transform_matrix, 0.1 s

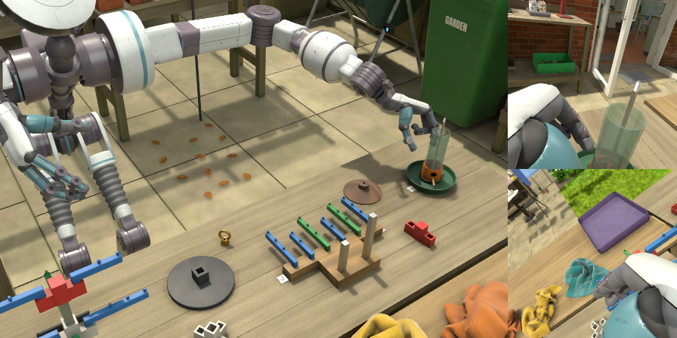R 671 -97 451, 19 84 -51, 84 -41 -37, 119, tips 21 -14 152, 30 130 154, 6 130 155. L 644 887 121, 64 -10 -76, -15 -99 0, 31, tips 21 -23 153, 22 -93 155, 9 -54 93. Camera 1573 -246 1079, -68 40 -61, 51 86 0
right matrix: 0.513 0.838 0.188 0.671 0.355 -0.406 0.842 -0.097 0.782 -0.365 -0.505 0.451; gripper: 0.119; thumb: 0.021 -0.014 0.152; index: 0.030 0.130 0.154; middle: 0.006 0.130 0.155
left matrix: 0.753 -0.154 0.639 0.644 -0.119 -0.988 -0.098 0.887 0.647 -0.002 -0.763 0.121; gripper: 0.031; thumb: 0.021 -0.023 0.153; index: 0.022 -0.093 0.155; middle: 0.009 -0.054 0.093

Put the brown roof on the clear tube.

right matrix: 0.513 0.838 0.189 0.671 0.354 -0.406 0.842 -0.097 0.782 -0.365 -0.505 0.451
left matrix: 0.737 -0.180 0.651 0.626 -0.138 -0.984 -0.116 0.842 0.662 -0.004 -0.750 0.113; gripper: 0.025; thumb: 0.022 -0.029 0.152; index: 0.022 -0.086 0.154; middle: 0.009 -0.054 0.091
